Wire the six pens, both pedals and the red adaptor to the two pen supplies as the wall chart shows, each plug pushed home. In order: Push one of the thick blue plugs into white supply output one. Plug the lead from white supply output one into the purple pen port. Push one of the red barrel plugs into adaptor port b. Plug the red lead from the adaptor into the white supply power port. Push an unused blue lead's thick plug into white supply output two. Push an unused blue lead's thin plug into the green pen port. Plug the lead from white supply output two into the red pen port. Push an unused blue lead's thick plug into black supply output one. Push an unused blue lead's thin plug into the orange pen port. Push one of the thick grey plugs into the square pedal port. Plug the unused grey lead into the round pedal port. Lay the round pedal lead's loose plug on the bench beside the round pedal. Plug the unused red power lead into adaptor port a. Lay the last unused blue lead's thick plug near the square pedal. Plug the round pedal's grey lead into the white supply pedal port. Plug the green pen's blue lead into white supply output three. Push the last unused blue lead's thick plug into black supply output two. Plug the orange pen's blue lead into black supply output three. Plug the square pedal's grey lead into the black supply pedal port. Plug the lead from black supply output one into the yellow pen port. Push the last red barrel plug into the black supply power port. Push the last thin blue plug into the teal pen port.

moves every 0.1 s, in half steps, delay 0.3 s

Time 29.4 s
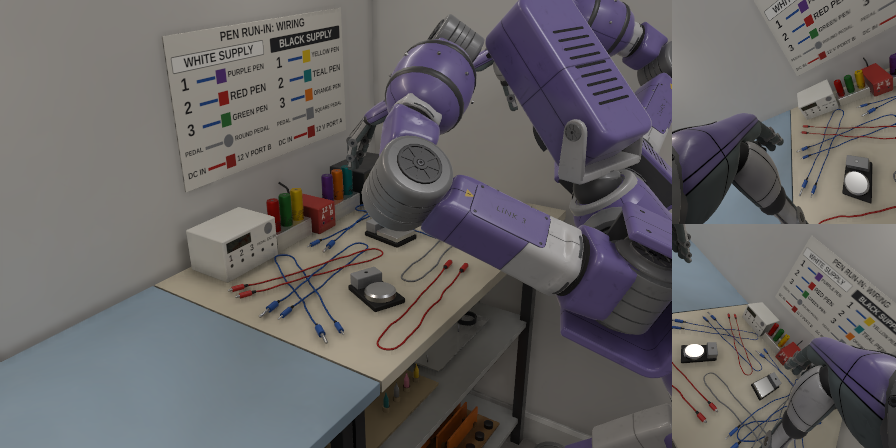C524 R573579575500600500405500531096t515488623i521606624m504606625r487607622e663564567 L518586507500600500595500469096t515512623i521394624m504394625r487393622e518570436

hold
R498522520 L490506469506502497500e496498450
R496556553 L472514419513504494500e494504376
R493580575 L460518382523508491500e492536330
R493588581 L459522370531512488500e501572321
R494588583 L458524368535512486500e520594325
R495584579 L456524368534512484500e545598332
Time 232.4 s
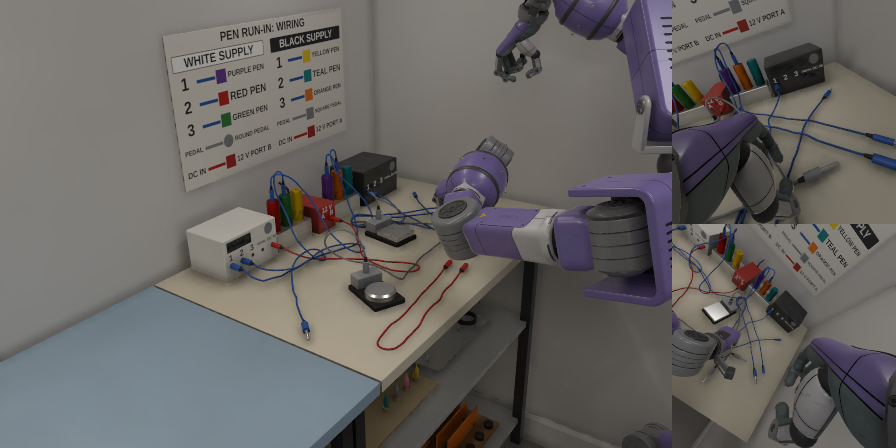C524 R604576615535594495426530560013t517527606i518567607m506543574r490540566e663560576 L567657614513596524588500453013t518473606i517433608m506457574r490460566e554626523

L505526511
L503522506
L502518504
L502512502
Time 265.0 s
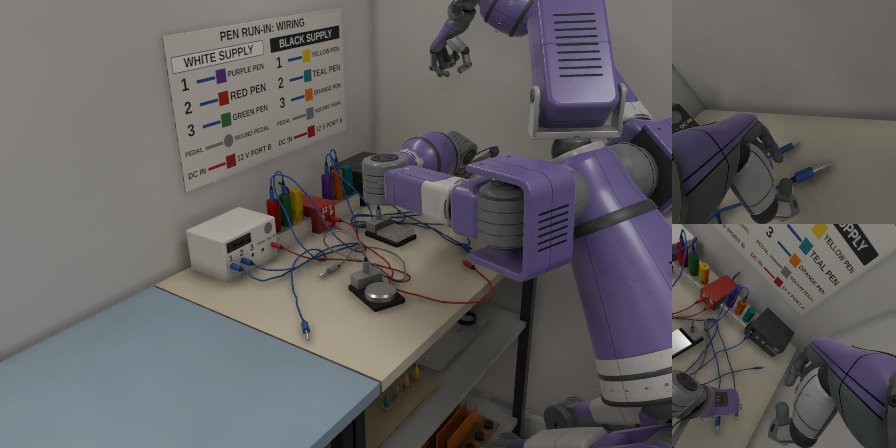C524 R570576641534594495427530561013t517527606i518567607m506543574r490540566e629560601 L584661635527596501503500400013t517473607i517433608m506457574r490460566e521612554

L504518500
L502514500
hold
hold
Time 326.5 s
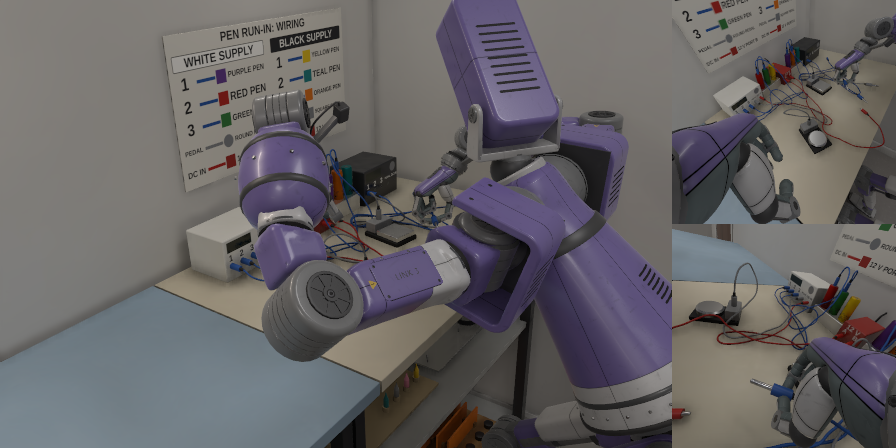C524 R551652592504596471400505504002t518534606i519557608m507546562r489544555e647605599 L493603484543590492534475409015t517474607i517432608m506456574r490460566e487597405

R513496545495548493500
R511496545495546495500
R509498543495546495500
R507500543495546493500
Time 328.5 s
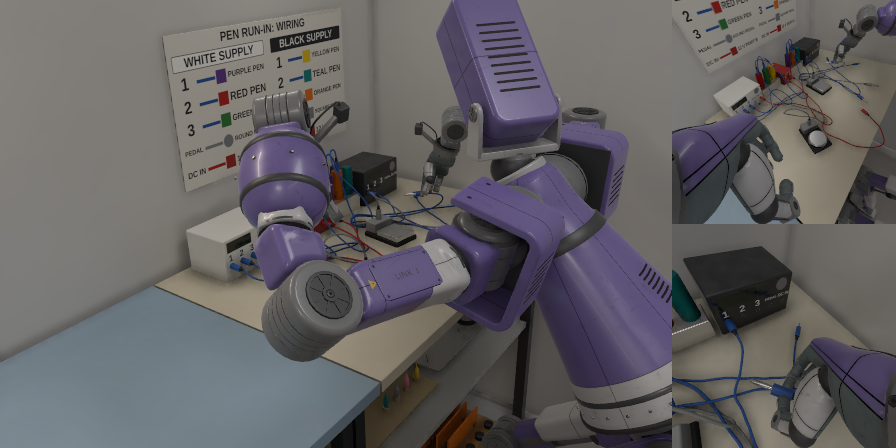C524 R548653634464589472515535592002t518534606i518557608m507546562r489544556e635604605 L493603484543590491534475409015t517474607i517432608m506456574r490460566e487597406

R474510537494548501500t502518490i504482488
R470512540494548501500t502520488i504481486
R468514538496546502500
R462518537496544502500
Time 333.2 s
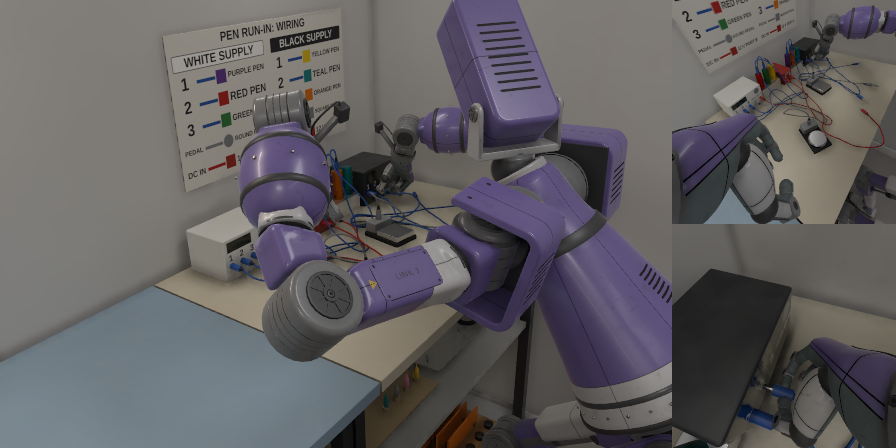C524 R524660659443582493555544571001t516535605i520557607m507546562r489544556e605606612 L493603484543590492534476409015t517474607i517432608m506456574r490460566e487597405

R483500512
R483500512
R485500510
R487500508
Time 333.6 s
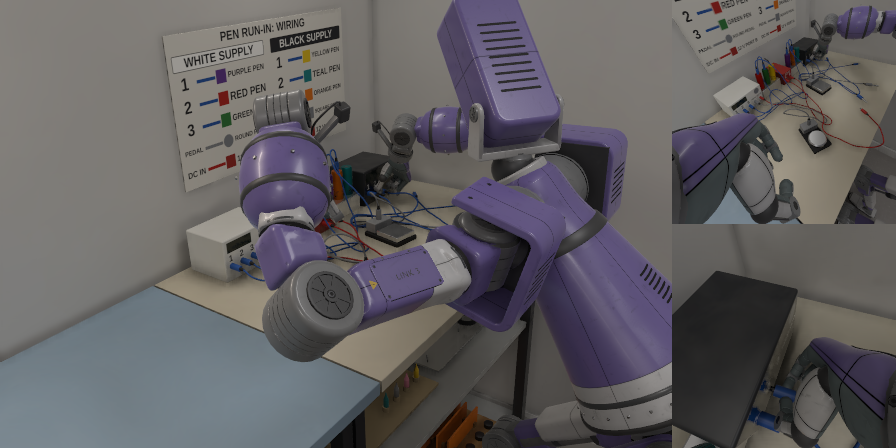C524 R522660661443582493555544571001t515535605i519556607m507546562r489544556e603606612 L493603484543590492534476409015t517474607i517432608m506456574r490460566e487597405

hold
hold
R494498503t503510495i502489494
R500498498t501500500i500499500
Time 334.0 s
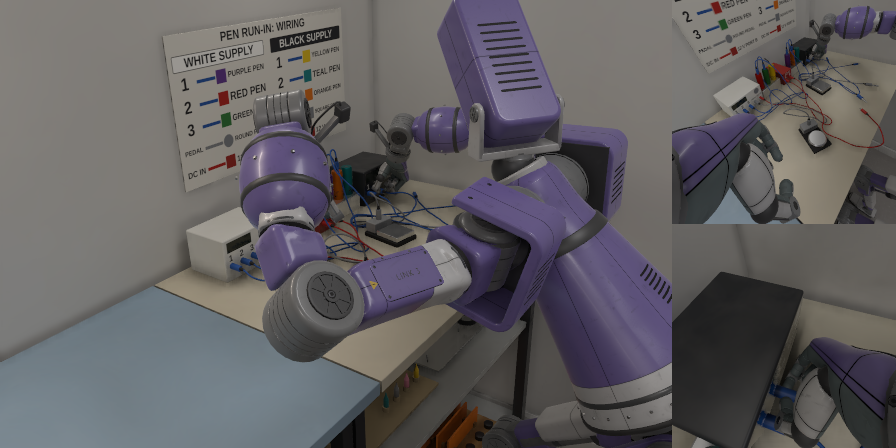C524 R522660661443582493555544571001t515535605i519557607m507546562r489544556e601606612 L493603484543590492534476409015t517474607i517432608m506456574r490460566e487597405

R500498498t500499500i500501500
Rt500498500
R500498500t500498499i500501499
R500496500t500497500i500501499
R504490502t500493501i499507500m500499504r500498504
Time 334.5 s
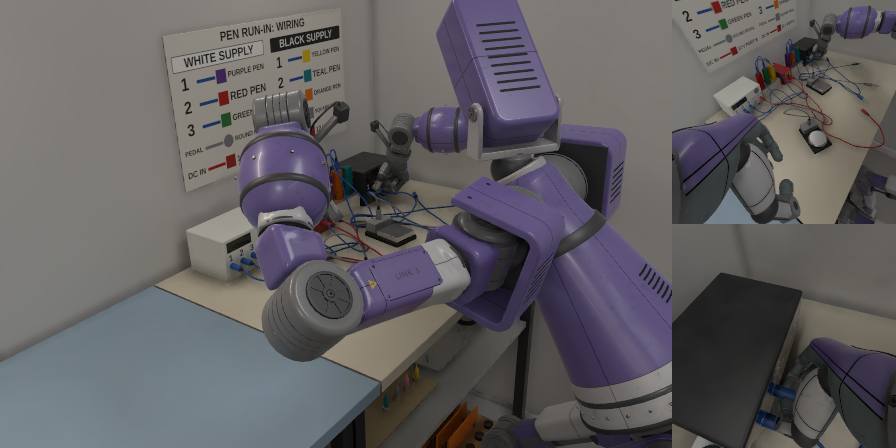C524 R522660661443582493555544571003t515534606i518559608m507546562r489544556e603606612 L493603484543590492534475409015t517474607i517432608m506456574r490460566e487597405

R510482503500498500500t501495501i499507500m500499506r501497506
R528468497500490498500t502499500m500500506r501497507
R545458487502480498500t502501500i500501500m500500506r500499505
R554458476504464496500m500499505r500500504e572482494
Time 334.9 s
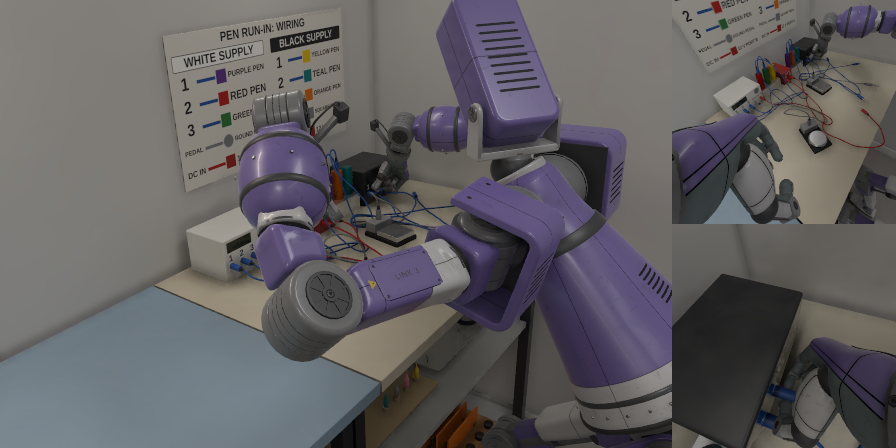C524 R522658661443582493554544572011t515528606i518563608m507545565r489542558e603605612 L493603484543590491534475409015t517474607i517432608m506456574r490460566e487597405

R555464467505450493500i500499500m500499504
R548470462507444493500m500499503r500500502
R543476459507444493500
R537480457507444495500
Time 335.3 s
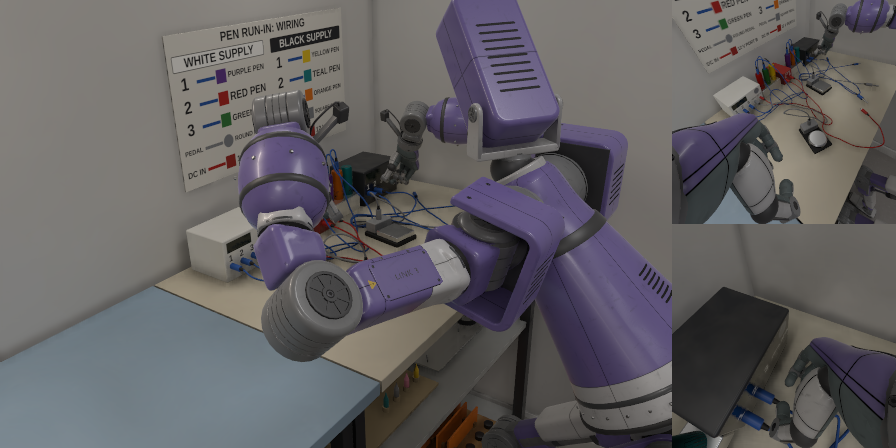C524 R531650658447584485541541581012t517528606i517566608m507544572r490540565e616602611 L493603484543590492534475409015t517474607i517432608m506456574r490460566e487597406

R533484456508442497500
R531486456510442497500
R531488456510444497500
R527490457510444499500
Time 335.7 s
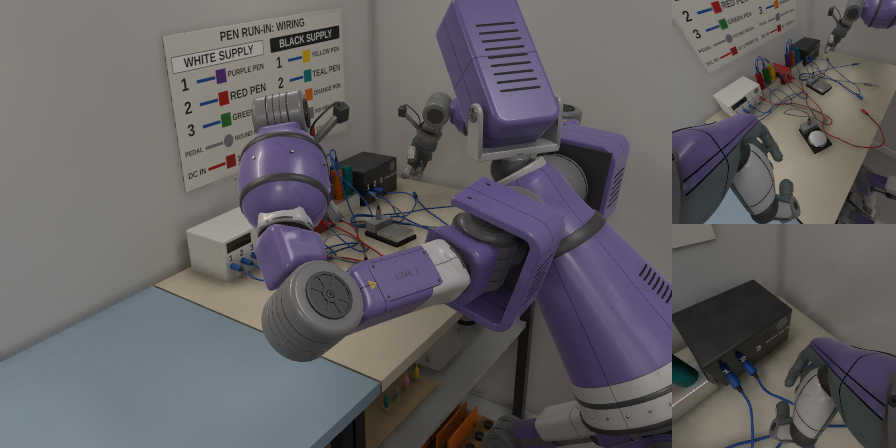C524 R541646648460587471507534594011t517528606i517566608m507543574r490540566e629603608 L493603484543590492534475409015t517474607i517432608m506456574r490460566e487597406

R525492457508444501500
R525496455508444501500
R523496455508444501500
R521498455508444501500
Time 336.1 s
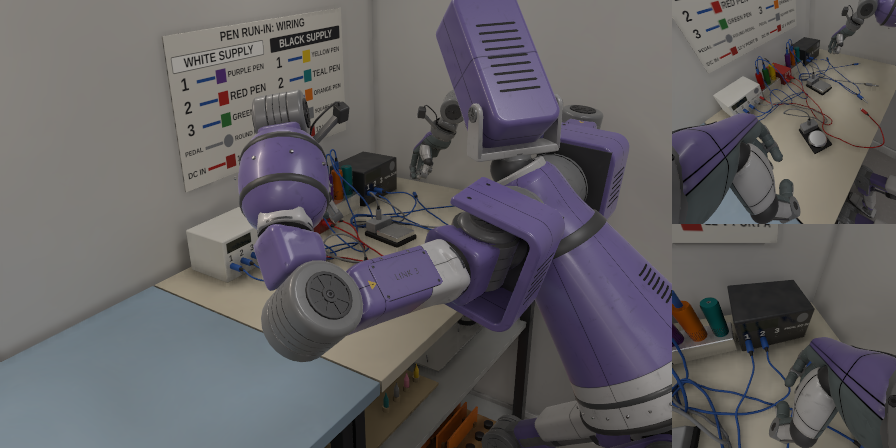C524 R547643639475590464469527591011t517528606i517566608m507543574r490540566e638603604 L493603484543590492534475409015t517474607i517432608m506456574r490460566e487597406

R521500453508444503500
R520502451509444505500
R518502452507444505500
R516504450507444507500
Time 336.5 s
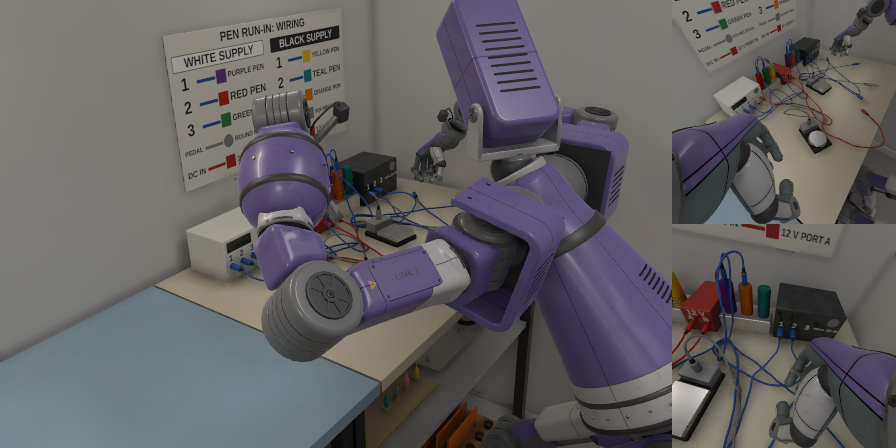C524 R553643629489592463435521573011t517528606i517566608m507543574r490540566e644604601 L493603484543590492534475409015t517474607i517432608m506456574r490460566e487597406

R516508450505444507500
R516512448505444507500
R516514446505442507500
R513516442503444508500
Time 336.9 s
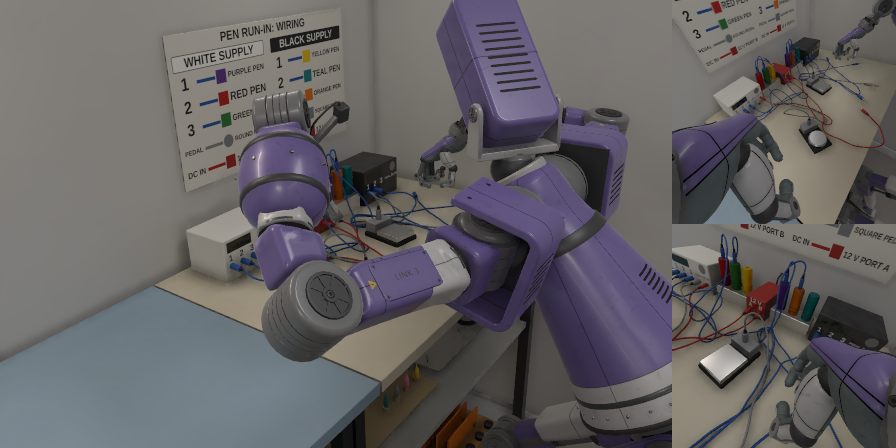C524 R557643619499594466410514542011t517528606i517566608m507543574r490540566e648604598 L493603484543590491534475409015t517474607i517432608m506456574r490460566e487597406

R513518442501444508500e504508498
R513524438501444510500e502508500 Le500498498
R511526436501444510500e500506500
R508528433501450510500e498500502
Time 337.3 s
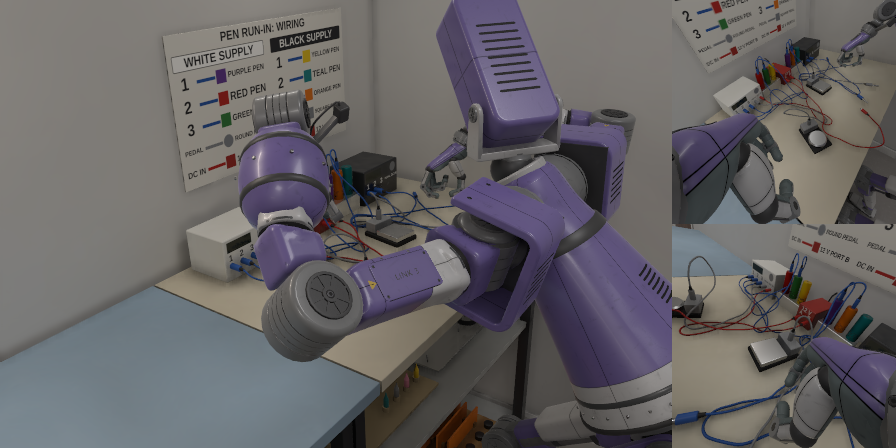C524 R560646608506595471400508503011t517528606i517566608m507543574r490540566e650604597 L493603484543590491534475409015t517474607i517432608m506456574r490460566e487597406

R511532436499458506500e498502502
R510532448498474504500e504502498
R508528465e505502495
R504518481e505502495
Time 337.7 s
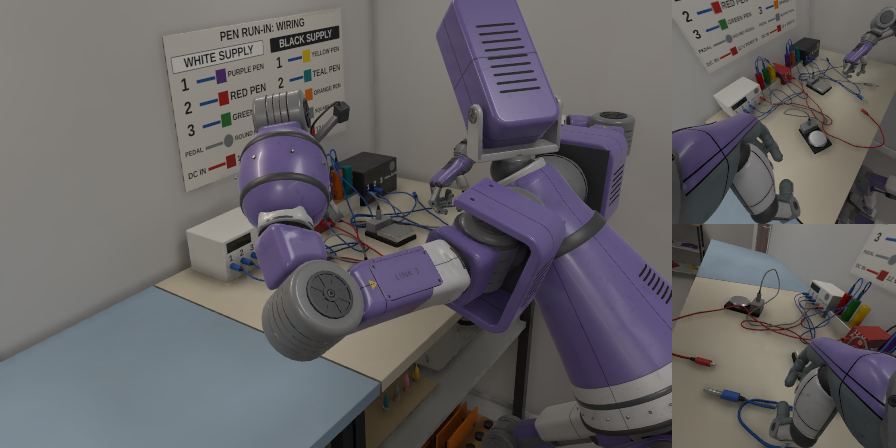C524 R563652594510596475406501466011t517528606i517566608m507543574r490540566e650605597 L493603484543590492534475409015t517474607i517432608m506456574r490460566e487597405

Re502502498
hold
hold
R508514483500498500500t500499500i500501500
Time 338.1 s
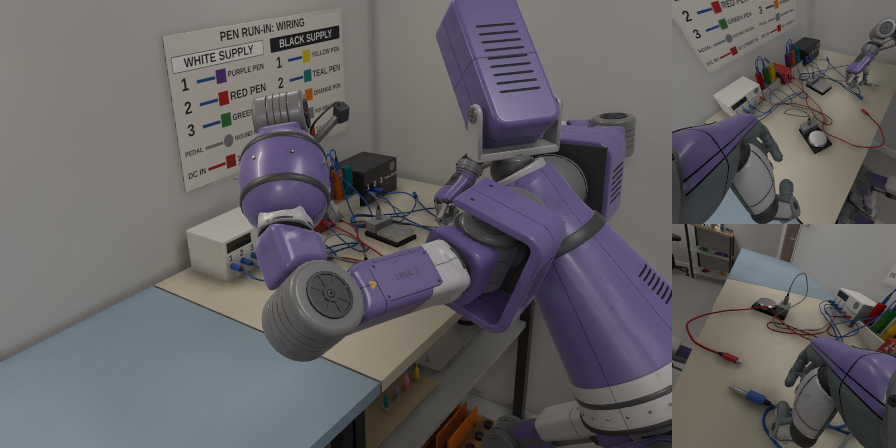C524 R564657588511596475409500459011t517528606i517566608m507543574r490540566e651606596 L493603484543590491534475409015t517474607i517432608m506456574r490460566e487597405

R514530468
R514534468500496500500
R510532479
R505526489
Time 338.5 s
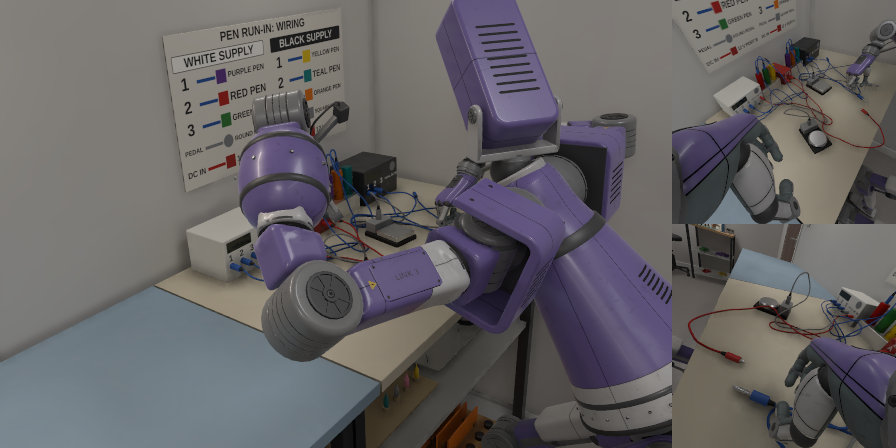C524 R566660585511596475409500458012t517528606i517567608m507543574r490540566e653606595 L493603484543590491534475409015t517474607i517432608m506456574r490460566e487597406

R503522494
R502518496
R500514498
hold
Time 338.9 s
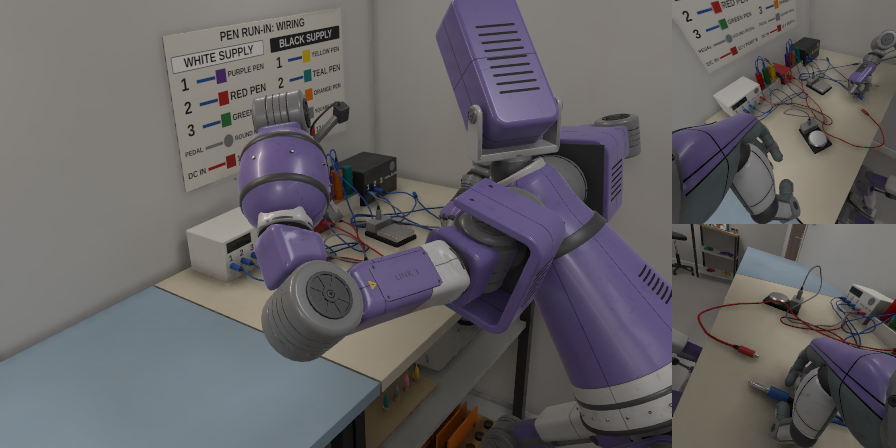C524 R567666582512596475410500457012t517527606i517567608m507543574r490540566e653606594 L493603484543590491534475409015t517474607i517432608m506456574r490460566e487597406

hold
Rt500502501i500497500
Rt500504500i500495500
hold
R500504500t500504500i500495500
